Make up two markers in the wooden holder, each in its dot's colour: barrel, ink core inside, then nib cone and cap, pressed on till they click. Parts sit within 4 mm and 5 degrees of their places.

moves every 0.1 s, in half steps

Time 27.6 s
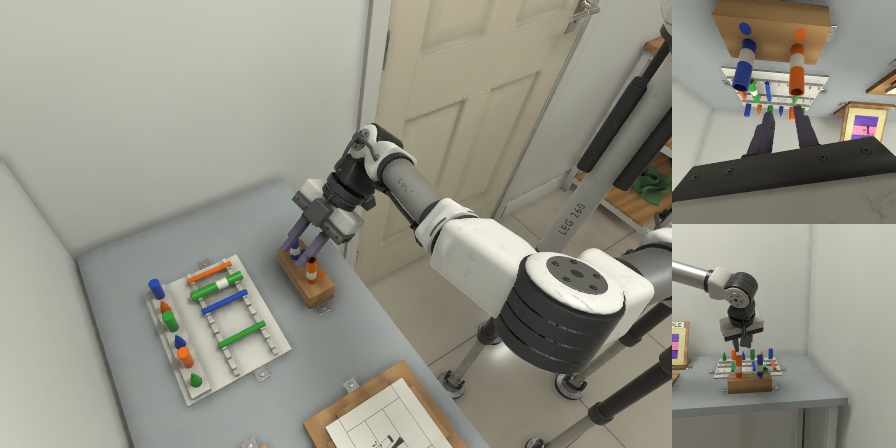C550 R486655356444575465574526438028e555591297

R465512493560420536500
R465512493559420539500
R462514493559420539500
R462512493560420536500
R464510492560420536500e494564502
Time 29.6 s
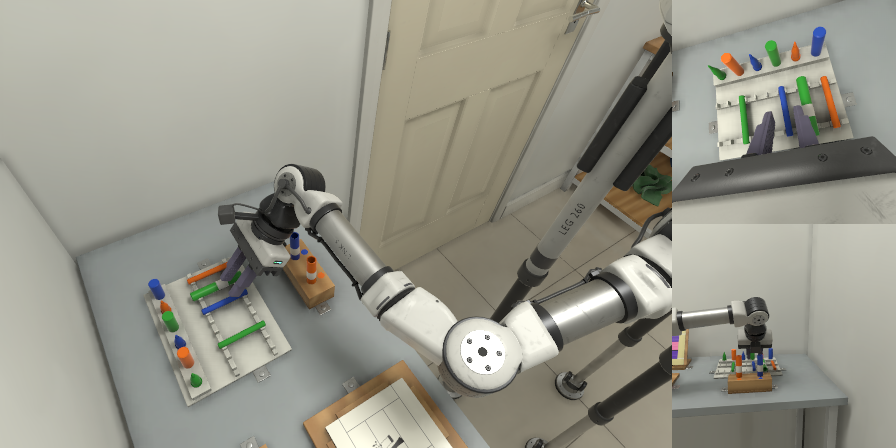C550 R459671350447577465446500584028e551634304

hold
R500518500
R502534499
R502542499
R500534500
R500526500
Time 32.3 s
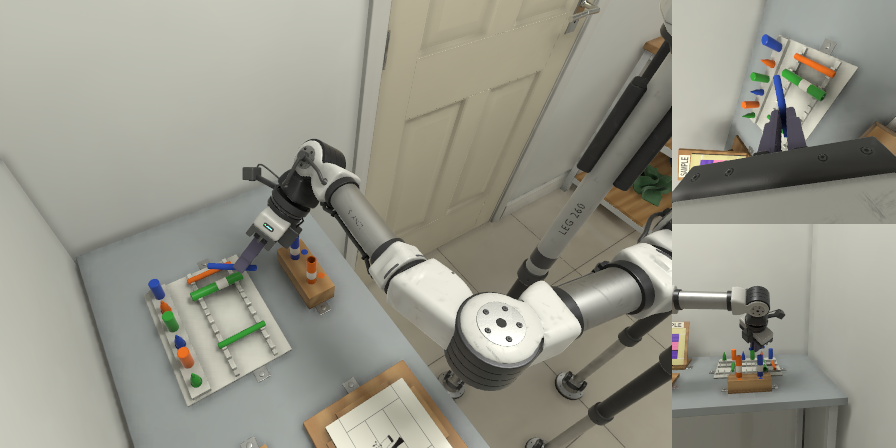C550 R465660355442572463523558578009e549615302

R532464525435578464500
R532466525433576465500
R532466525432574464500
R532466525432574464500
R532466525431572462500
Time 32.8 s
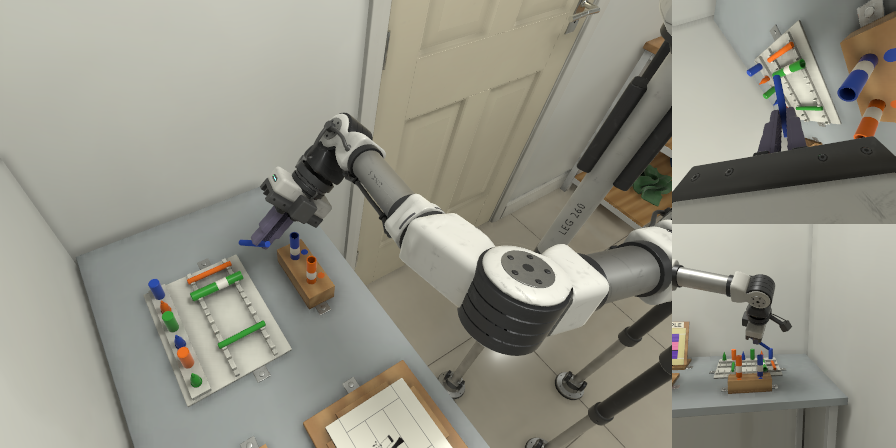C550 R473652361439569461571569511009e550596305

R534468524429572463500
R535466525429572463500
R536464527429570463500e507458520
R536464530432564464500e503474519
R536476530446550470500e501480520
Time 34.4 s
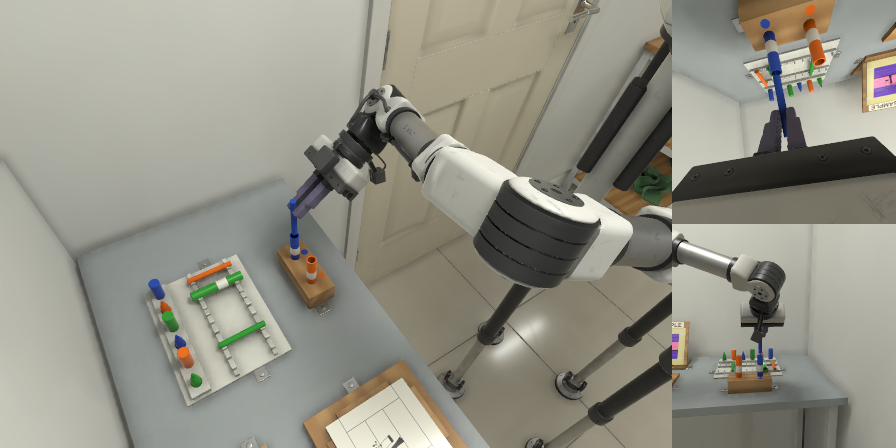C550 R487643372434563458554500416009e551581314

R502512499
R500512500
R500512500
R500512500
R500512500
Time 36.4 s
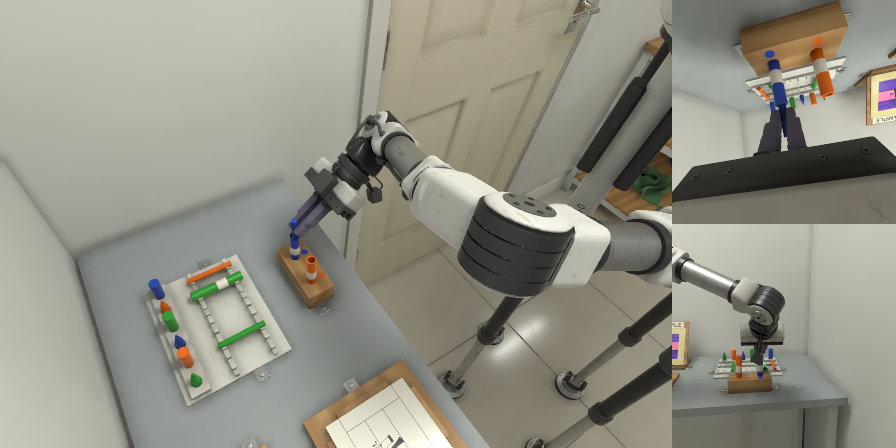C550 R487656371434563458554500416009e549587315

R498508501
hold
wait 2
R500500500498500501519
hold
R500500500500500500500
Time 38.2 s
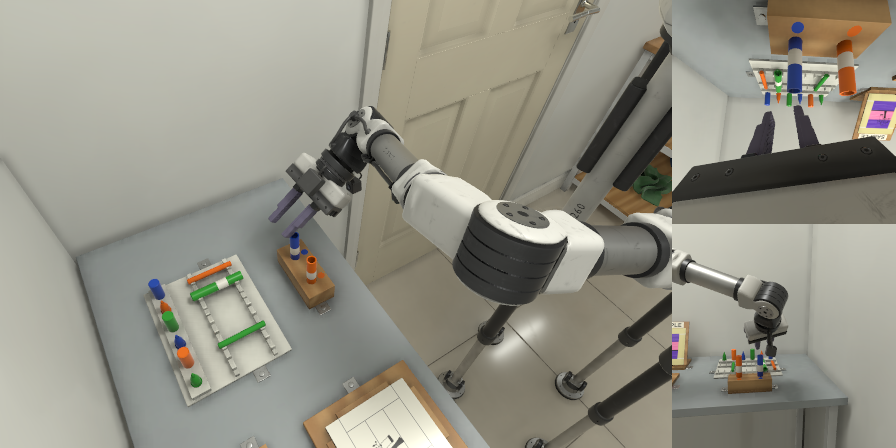C550 R480653370435562457567521428028e548591314

R461516494572434544500e490570485
R464518494572432544500
R462518496572432544500
R462516496569432544500
R464516494569430544500
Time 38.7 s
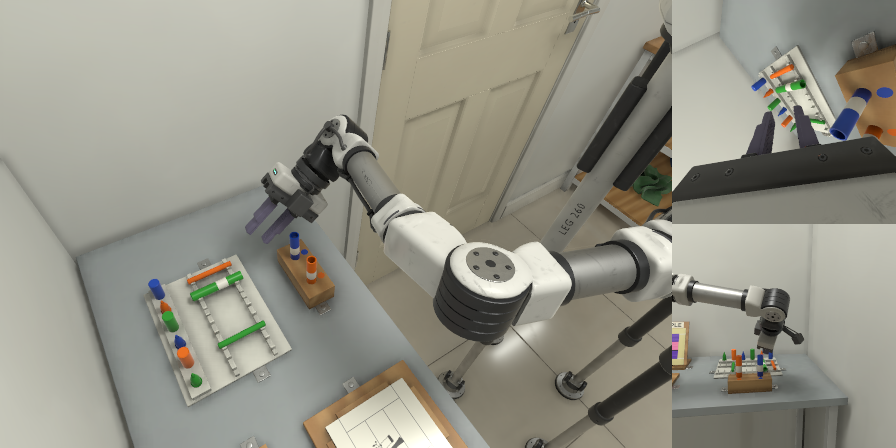C550 R470657369435564459569572503028e546608313

R464516494570430542500
R464516494572430544500e496538511
R462516496569430544500e499536511
R462516496569430544500e496520517
R462518496570430542500e497526515
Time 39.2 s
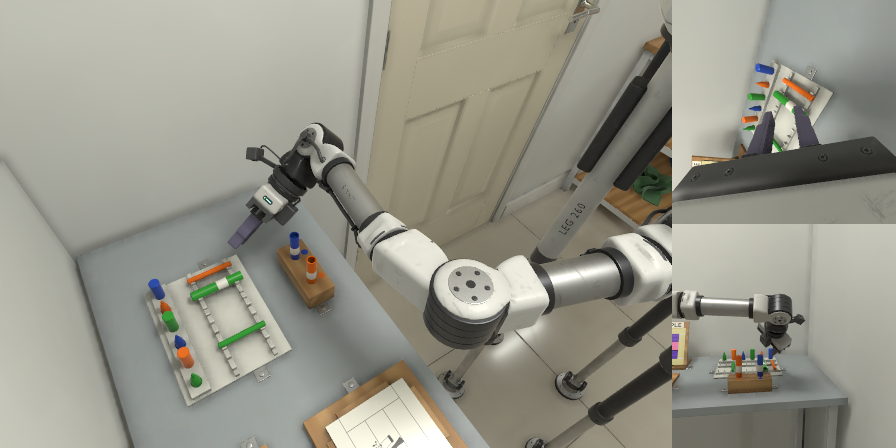C550 R460662368437566459508558581028e545619316

R462516493569430544500e497522515
R462520496566432541500e497526521
R464524494556442534500e498526520
R466530495541458526500e498524520
R479528497523476515500e499506511
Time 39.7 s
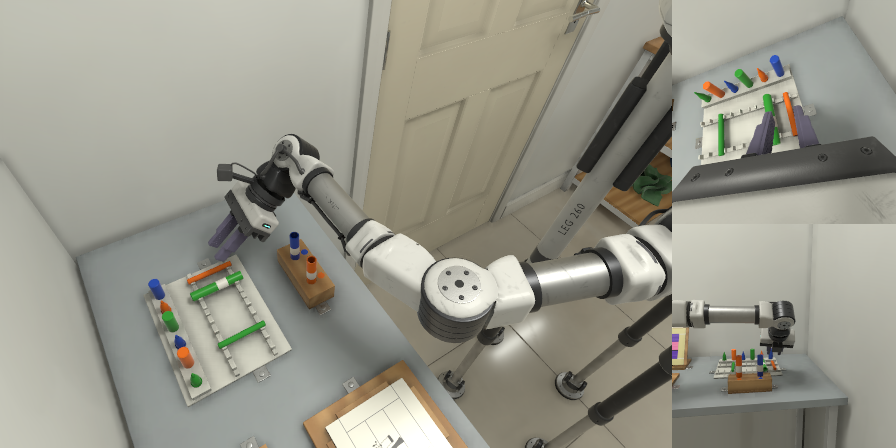C550 R450668366437567459449505586028e544626321

R492522499e497494508
R498512501
R500508500
hold
hold
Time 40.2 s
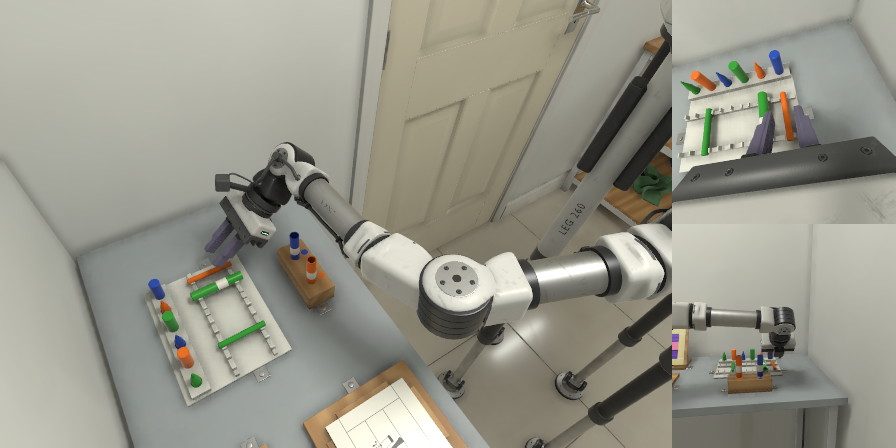C550 R449671366437567460446500584028e544625321

hold
R502516499
R500532497
R500540497
R499534498
R500528500
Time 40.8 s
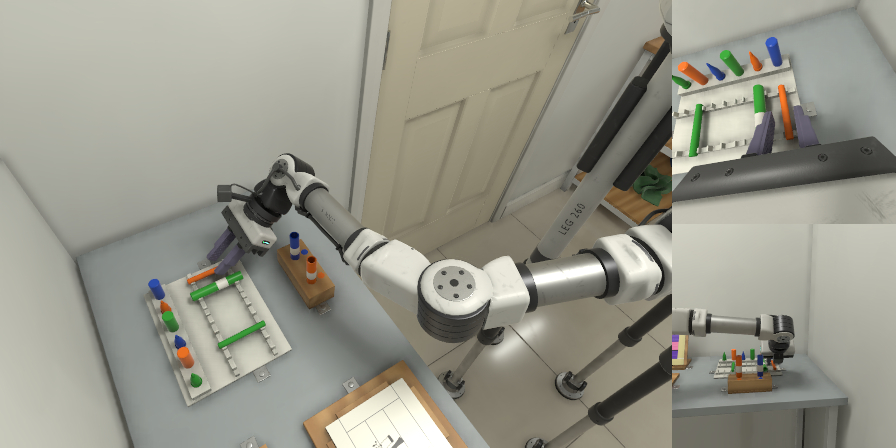C550 R449678365437567460446500584028e545628322

R500520500
hold
hold
hold
R500500500500500500472
hold
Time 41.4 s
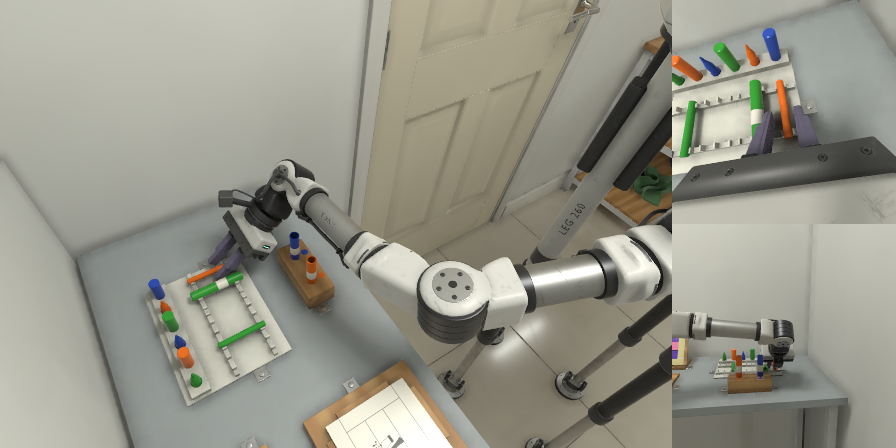C550 R449681365437567460446500584028e545630322

hold
hold
hold
hold
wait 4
R502480499499502498500
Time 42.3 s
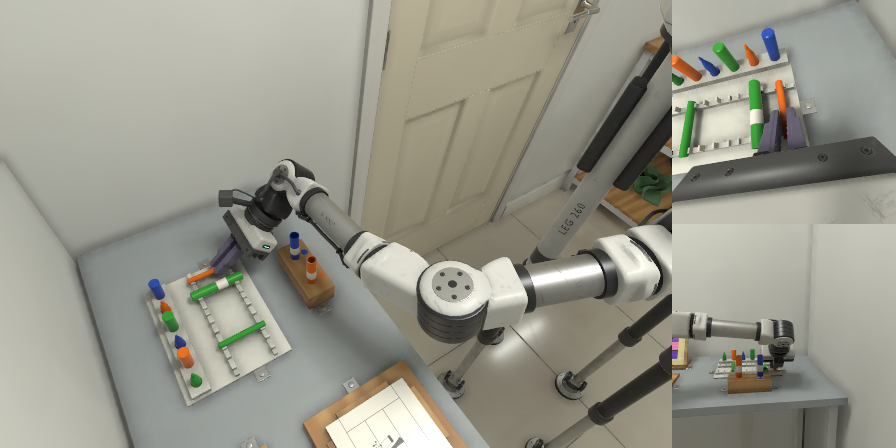C550 R449681366437566460446500584009e545630322

R504458499493506495500
R519436497476524484500
R534432494457546471500
R543440492445562460500
R549454492438570455500
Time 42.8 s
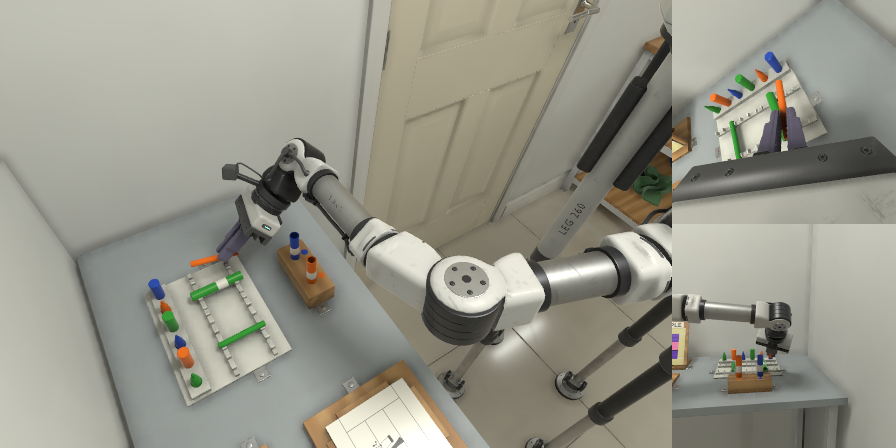C550 R455667365438567460474531592009e545618316

R552464493437574454500
R552466490434574454500
R550466491436574452500
R552466493437574454500
R552466493438576455500
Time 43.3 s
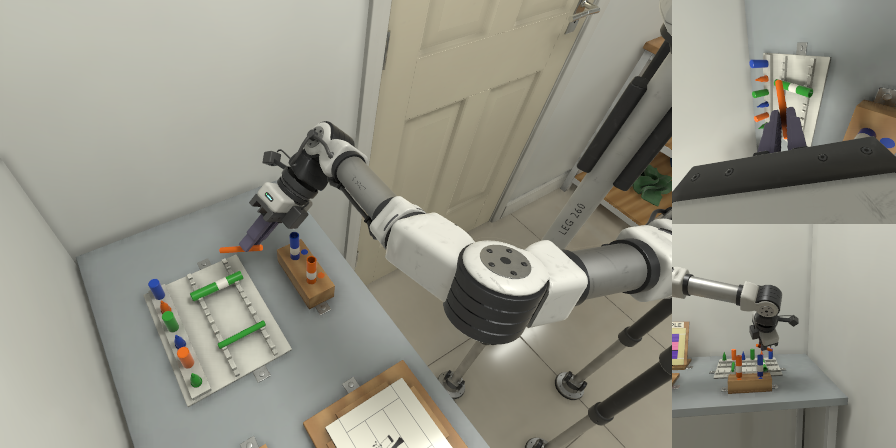C550 R468658363440570461548570553009e548600309

R550464491438576455500
R550464491437578454500
R549466492438578455500e524440485
R552466493438578455500e521464479
R550466491440578457500e518490469
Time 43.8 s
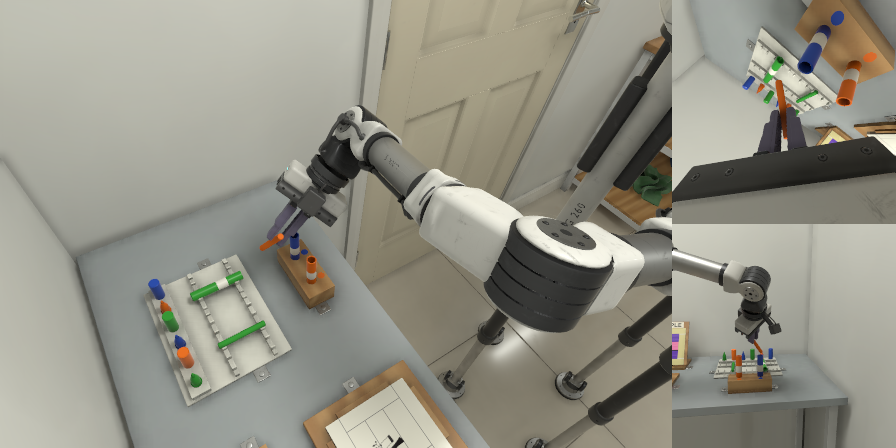C550 R479650361441572463581554477009e554585304

R553462491440578457500e520488467
R556462492442576460500e519488470
R556472492456558470500e520484475
R550486491472536479500
R529502494487516490500
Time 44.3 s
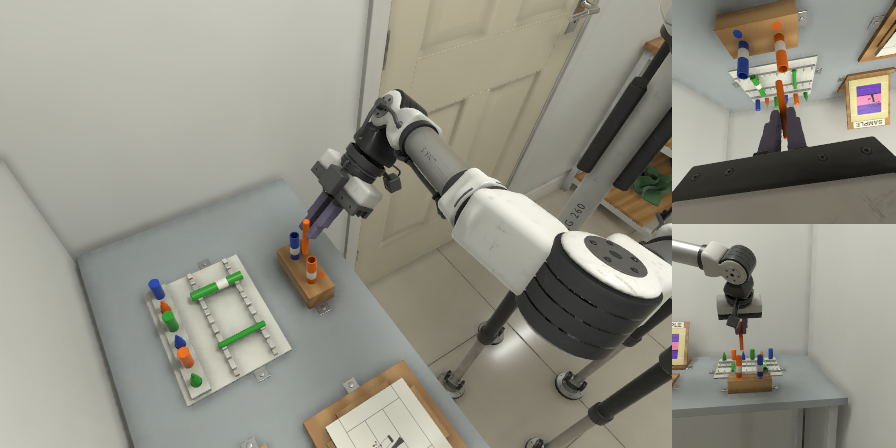C550 R495641359443574464556503417009e559581297

R511512498
R500514500
R498508501500500500500
hold
hold
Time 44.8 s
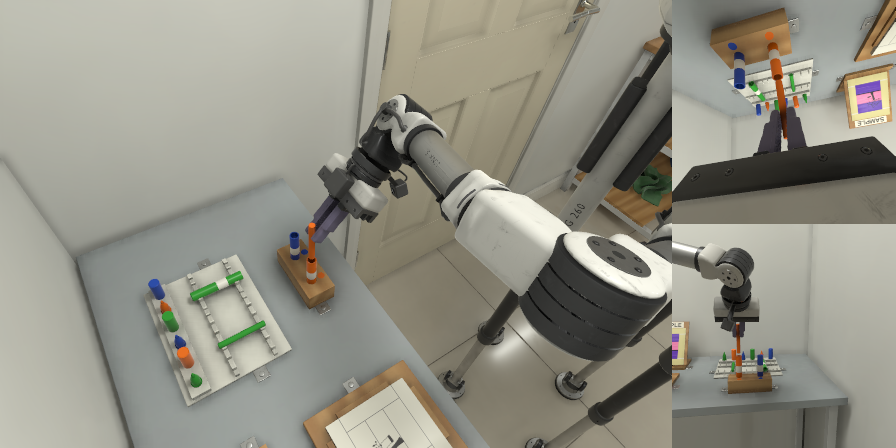C550 R496643358443574464554500416009e559581296

hold
R500504500
R500508500
R500510500
R500510500
R500512500
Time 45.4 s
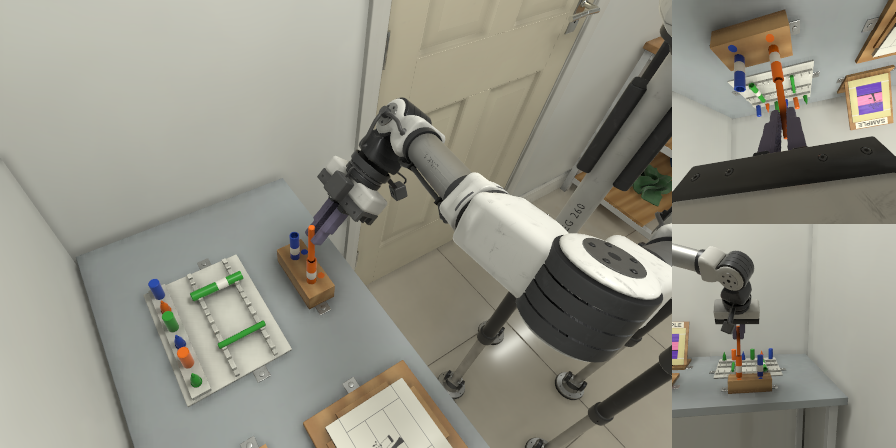C550 R496645358443574464554500416009e558582296

R500514500
R500512500
R500512500
R500512500
R500512500
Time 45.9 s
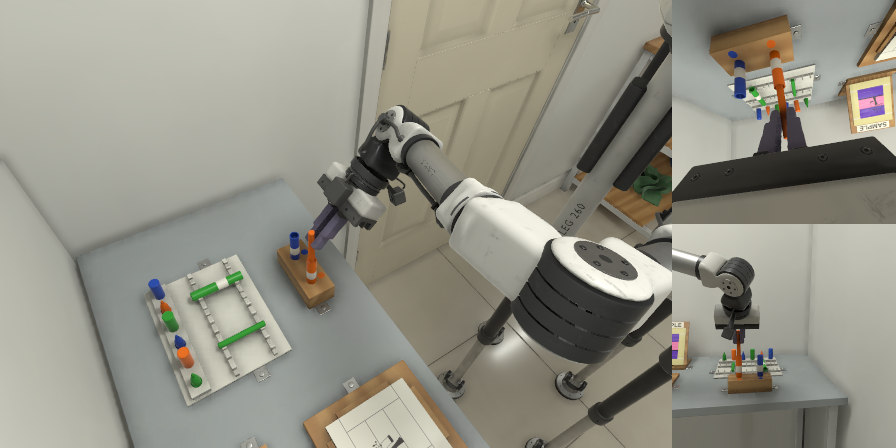C550 R496648358443574464554500416009e558584297

R500512500
R500512500
R500512500
R500512500
R500512500
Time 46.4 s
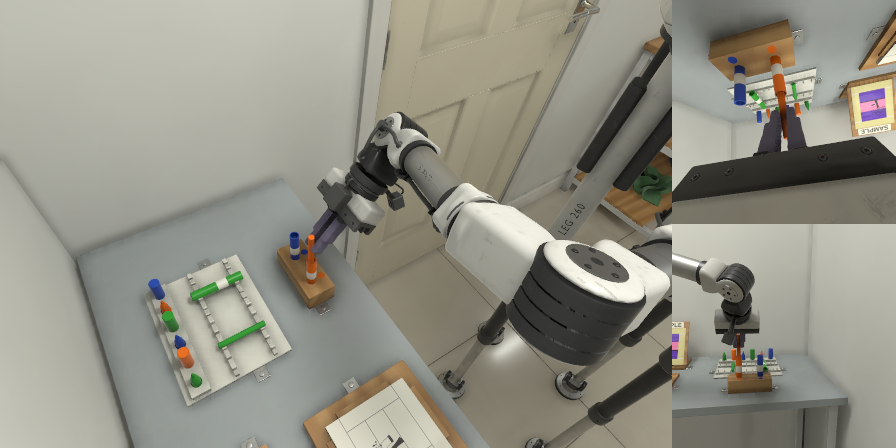C550 R496651358443574464554500416009e557585297

R500512500
R500512500
R500512500
R500512500
R500512500
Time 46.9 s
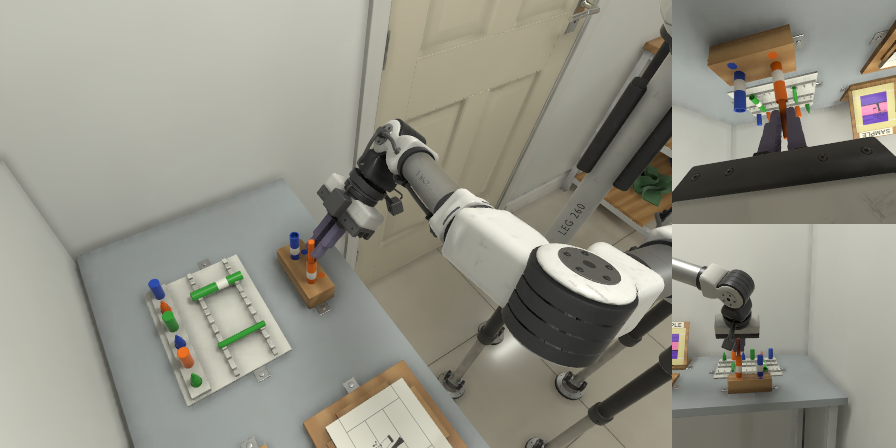C550 R496654358443574464554500416009e556587297

R500512500
R500512500
R501512502
R501510502
R500506500
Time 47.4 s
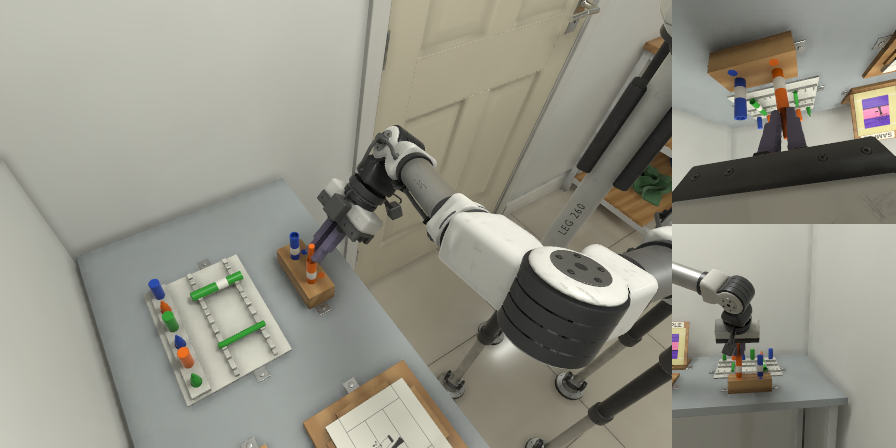C550 R496657359443574464554500416009e556588297

hold
hold
R500500500500500500519
hold
hold
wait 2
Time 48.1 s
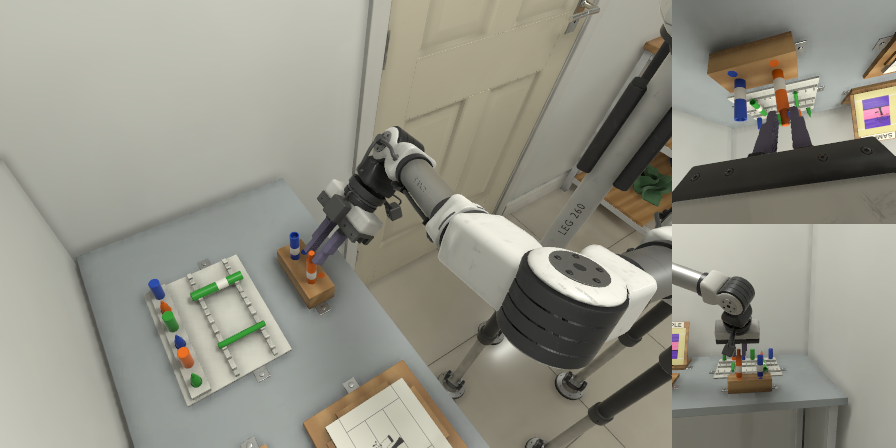C550 R496658358443574464554500416025e556588297

hold
hold
hold
R499480498
R493462495504494502500
R466468482518476511500
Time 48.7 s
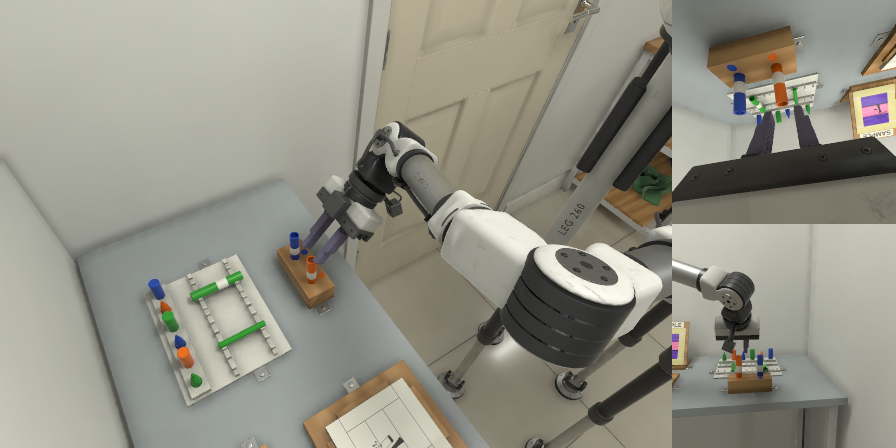C550 R495654358443574464555501416028e556586297

R439490465535454523500e500534479
R428508459550434534500e496556477
R435512461556424541500e494562481
R441512468560420543500e494564487
R441512468560420543500e495566488
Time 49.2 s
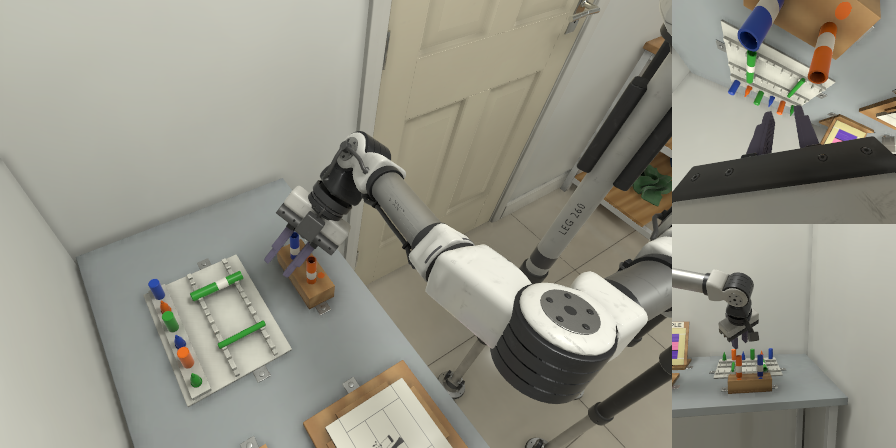C550 R480654349443573463582547467028e556599292

R443514467560422543500
R442514466562422545500
R442512466562422545500
R443512467563422543500
R443512470563422543500
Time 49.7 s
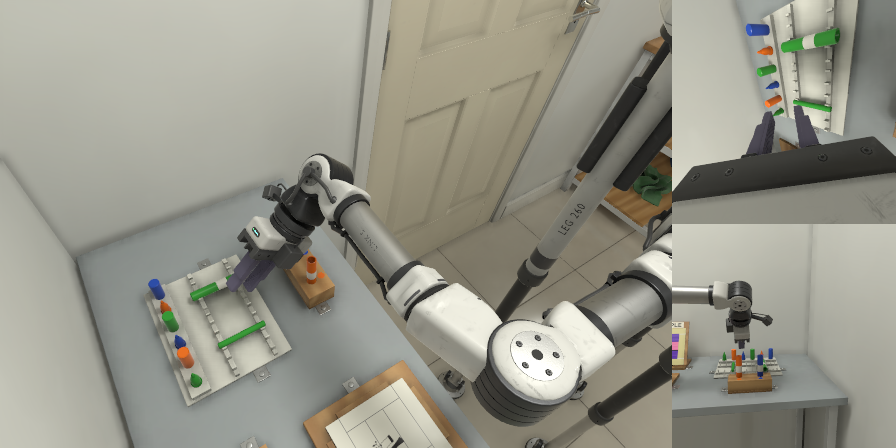C550 R465658341441572462551569552028e555615292

R441514468563422546500
R441514468563422546500
R443514467563424543500
R439512465563424543500e494534524
R436516465560428543500e490506522
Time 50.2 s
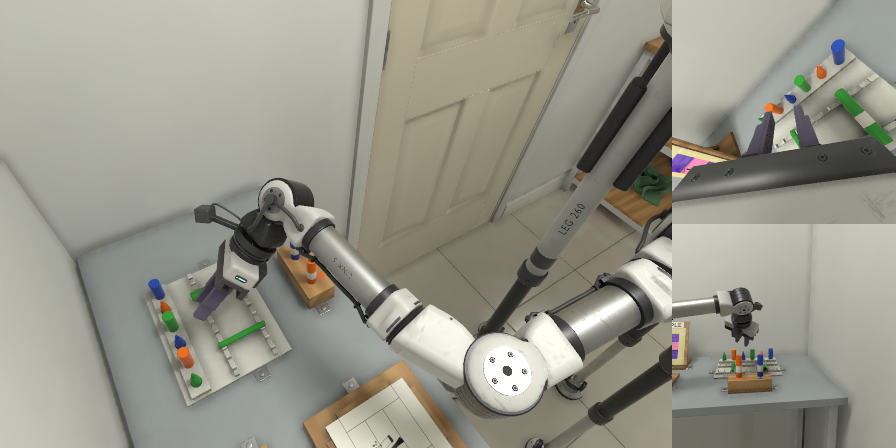C550 R450661332440570461476530592028e553629297

R440520467546444535500e490500522
R448524470531464524500e490506522
R467526483516482513500e495508515
R486520493e498500504
R497512503e499490498
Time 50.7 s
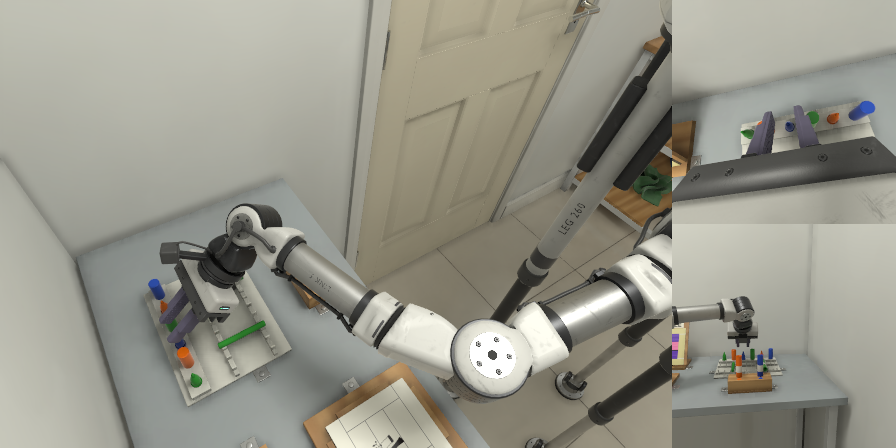C550 R439667326439569461446500584028e551630301

R500506500e499486496
hold
hold
hold
R500518500
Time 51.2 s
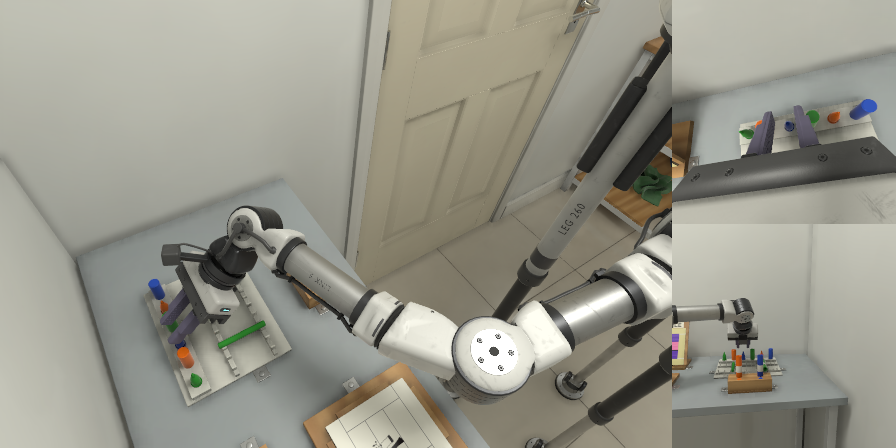C550 R439668326439569461446500584028e551628301

R499536498
R499546498
R500540500
R501530502
R500520500
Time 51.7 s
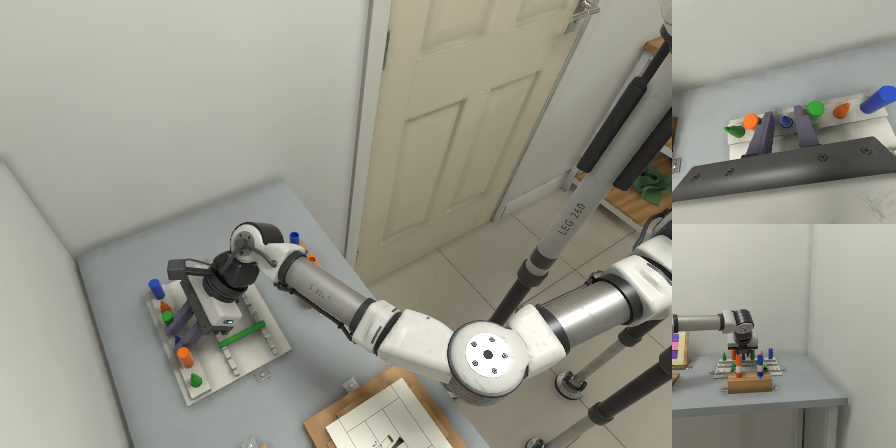C550 R439678326439569461446500584028e552632302

hold
R500504500
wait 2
R500500500499500498472
hold
R500500500500500500500
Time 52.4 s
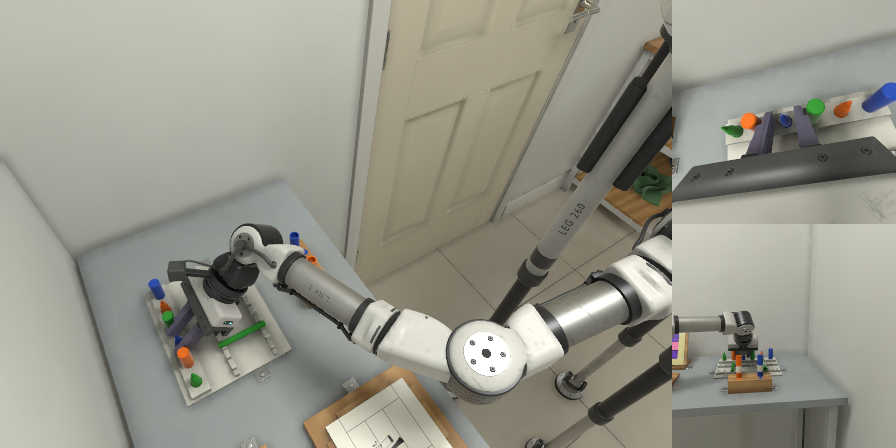C550 R439678326439569460446501584028e552633302

hold
hold
hold
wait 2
R500482500
R505464503
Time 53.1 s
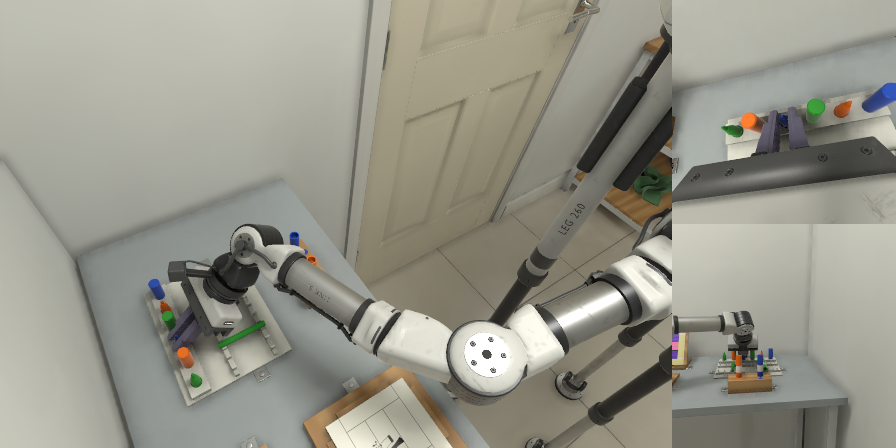C550 R439678326439569461446501584013e552632302

R524450522
R545450543
R562454560
R570460566
R574462571
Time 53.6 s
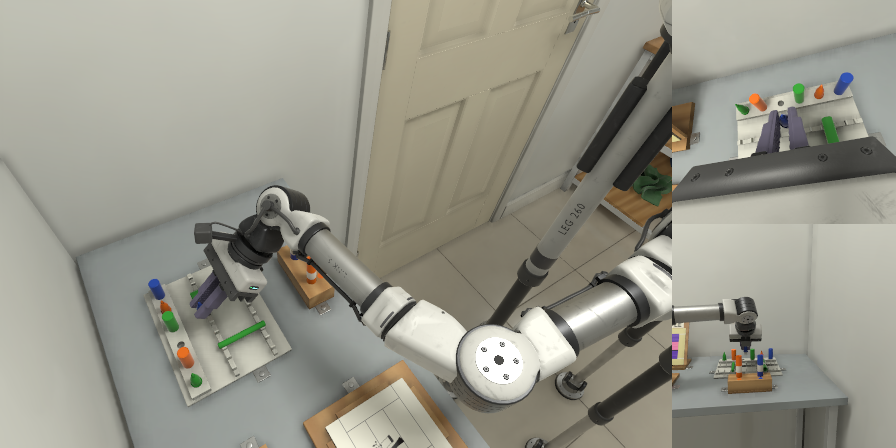C550 R451666337439569461446500584013e553628298

R574462574e494470502
R575462575e491452505
R577460574e488436510
R575462573e487430516
R575462573
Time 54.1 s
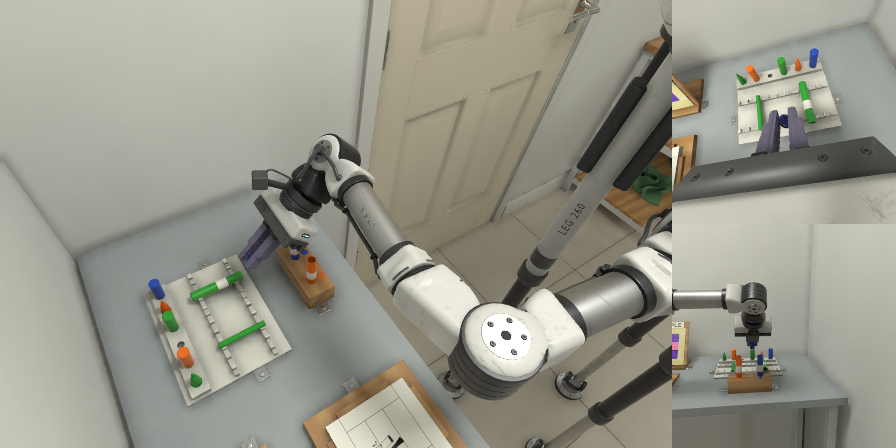C550 R470656355438568461446500584013e550616300

R574462571
R570468566
R555484553e493408532
R537504537e497410527
R519512516e499458514
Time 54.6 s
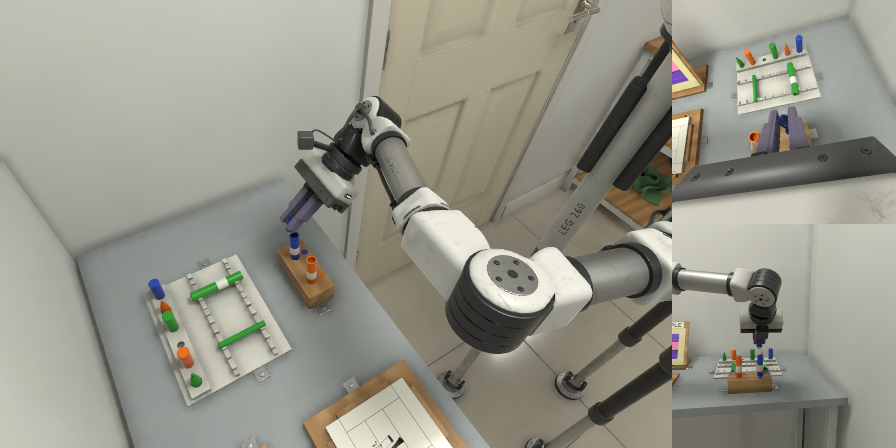C550 R485649370438568460446500584013e548601308

R507520508
R500512500
R500506500
hold
hold
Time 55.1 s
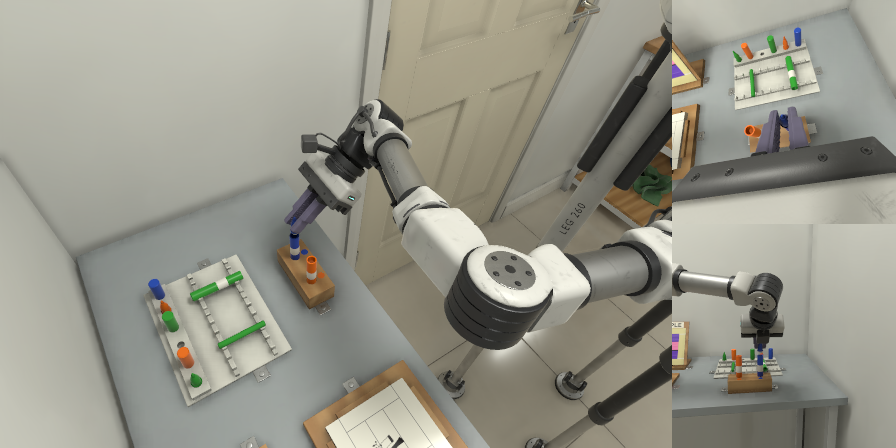C550 R486652371439569461446500584013e548603308

hold
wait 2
R497504500
R496508498
R497510497
R499510498
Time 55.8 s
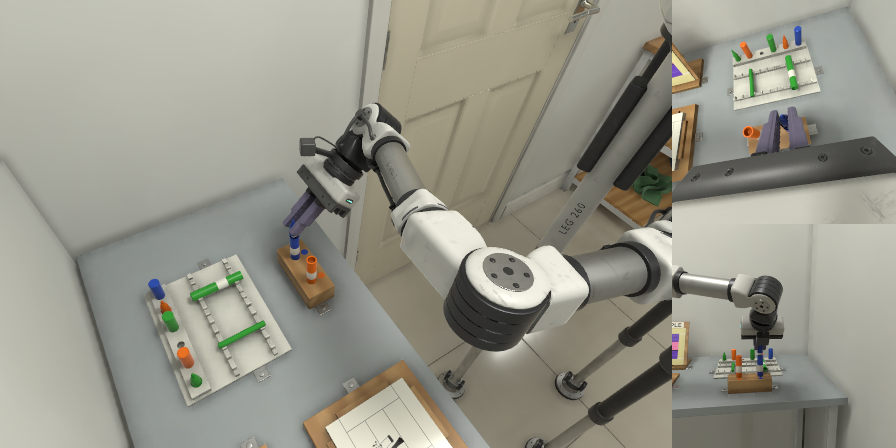C550 R485654370439569461446500584013e548603308

R500512500
R501512502
R500512500
R500512500
R500514500
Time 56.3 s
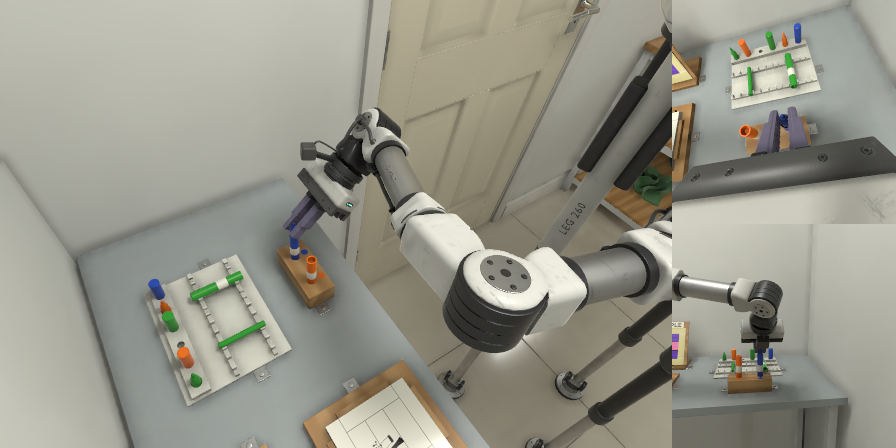C550 R485656371439568461446500584013e547604308

R500514500
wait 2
R499510498500500497516
R499506498
hold
R499504498502500499500
